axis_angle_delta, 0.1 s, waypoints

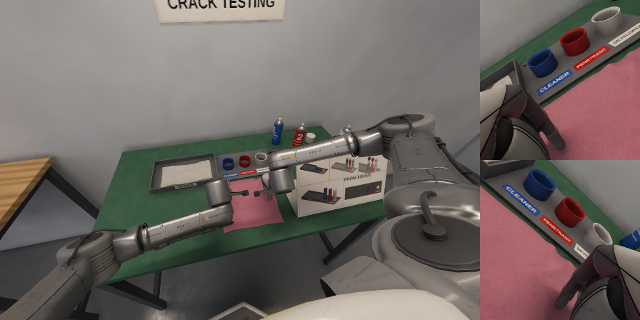R 511 -319 26, -6 -9 -99, 98 -20 -4, 16, tips 15 28 134, 17 73 135, 7 47 80, -11 44 71. L 546 -146 25, -7 -9 -99, -98 20 5, 16, tips 15 -28 134, 16 -73 136, 7 -47 80, -11 -43 71. Base. Head -22 44. Camera 132 -33 684, 66 -27 -70, -37 -93 0

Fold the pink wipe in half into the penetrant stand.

right position: -0.3 0.1 -0.3; rotation: -0.20 -0.98 0.06 2.9; gripper: 1.1; thumb: 0.1 0.8 -0.2; index: 0.1 -0.8 -0.2; middle: -0.1 0.0 -0.1; ring: 0.0 0.0 -0.1
left position: -0.2 0.0 -0.2; rotation: -0.22 -0.98 0.02 3.2; gripper: 0.3; thumb: 0.1 -0.6 -0.1; index: 0.1 0.7 -0.2; middle: 0.0 0.0 -0.1; ring: 0.0 0.0 -0.1
base: 0.0 0.0 0.0
head: 0.9 -0.1
